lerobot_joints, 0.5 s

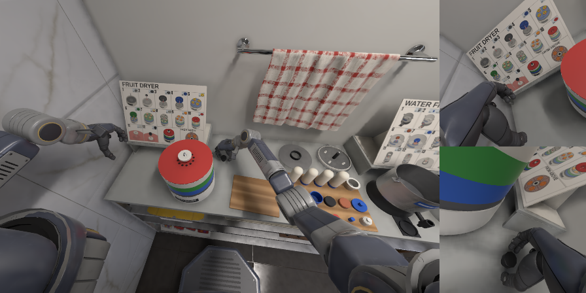R joints -4 46 -28 43 48 -59 -50, 596 27 829, 0 1 -100, 44 90 0, 46, tips 15 16 124, 23 77 126, 6 77 125, -10 40 66, -21 39 60. L joints 97 85 -83 110 77 -62 18, 429 414 1073, 0 0 -100, -100 -7 0, 69, tips 15 -5 124, 24 -88 125, 6 -89 125, -10 -40 66, -21 -39 59. Torso joints 645. Base. Head 5 50. Camera 110 9 1502, 64 6 -77, 9 -100 0
{"right_j1.pos": -3.7, "right_j2.pos": 45.7, "right_j3.pos": -28.5, "right_j4.pos": 42.9, "right_j5.pos": 48.0, "right_j6.pos": -58.6, "right_j7.pos": -50.2, "right_grip.pos": 48, "right_thumb_x.pos": 14.9, "right_thumb_y.pos": 16.3, "right_thumb_z.pos": 124.5, "right_index_x.pos": 23.4, "right_index_y.pos": 76.9, "right_index_z.pos": 125.6, "right_middle_x.pos": 6.2, "right_middle_y.pos": 77.2, "right_middle_z.pos": 125.4, "right_ring_x.pos": -9.5, "right_ring_y.pos": 40.2, "right_ring_z.pos": 66.2, "right_little_x.pos": -21.1, "right_little_y.pos": 39.1, "right_little_z.pos": 59.8, "left_j1.pos": 96.6, "left_j2.pos": 85.3, "left_j3.pos": -83.1, "left_j4.pos": 109.7, "left_j5.pos": 76.9, "left_j6.pos": -62.4, "left_j7.pos": 18.3, "left_grip.pos": 71, "left_thumb_x.pos": 14.7, "left_thumb_y.pos": -5.0, "left_thumb_z.pos": 124.2, "left_index_x.pos": 23.9, "left_index_y.pos": -88.4, "left_index_z.pos": 125.5, "left_middle_x.pos": 6.1, "left_middle_y.pos": -88.6, "left_middle_z.pos": 124.9, "left_ring_x.pos": -9.6, "left_ring_y.pos": -40.3, "left_ring_z.pos": 65.6, "left_little_x.pos": -21.2, "left_little_y.pos": -39.4, "left_little_z.pos": 59.1, "t1.pos": 644.8, "forward.pos": 0.0, "left.pos": 0.0, "turn_left.pos": 0.0, "pan.pos": 5.0, "tilt.pos": 50.0}

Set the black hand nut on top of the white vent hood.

{"right_j1.pos": -3.8, "right_j2.pos": 45.7, "right_j3.pos": -28.5, "right_j4.pos": 42.8, "right_j5.pos": 48.0, "right_j6.pos": -58.4, "right_j7.pos": -50.2, "right_grip.pos": 23, "right_thumb_x.pos": 14.9, "right_thumb_y.pos": 29.0, "right_thumb_z.pos": 124.5, "right_index_x.pos": 23.4, "right_index_y.pos": 64.5, "right_index_z.pos": 125.6, "right_middle_x.pos": 6.2, "right_middle_y.pos": 64.3, "right_middle_z.pos": 125.5, "right_ring_x.pos": -9.6, "right_ring_y.pos": 39.9, "right_ring_z.pos": 65.7, "right_little_x.pos": -21.4, "right_little_y.pos": 39.0, "right_little_z.pos": 59.3, "left_j1.pos": 96.6, "left_j2.pos": 85.3, "left_j3.pos": -83.1, "left_j4.pos": 109.7, "left_j5.pos": 76.9, "left_j6.pos": -62.4, "left_j7.pos": 18.3, "left_grip.pos": 72, "left_thumb_x.pos": 14.7, "left_thumb_y.pos": -5.0, "left_thumb_z.pos": 124.3, "left_index_x.pos": 23.9, "left_index_y.pos": -88.5, "left_index_z.pos": 125.5, "left_middle_x.pos": 6.1, "left_middle_y.pos": -88.8, "left_middle_z.pos": 125.0, "left_ring_x.pos": -9.6, "left_ring_y.pos": -40.1, "left_ring_z.pos": 64.8, "left_little_x.pos": -21.0, "left_little_y.pos": -39.4, "left_little_z.pos": 58.8, "t1.pos": 644.8, "forward.pos": 0.2, "left.pos": 0.0, "turn_left.pos": 0.0, "pan.pos": 5.2, "tilt.pos": 49.9}
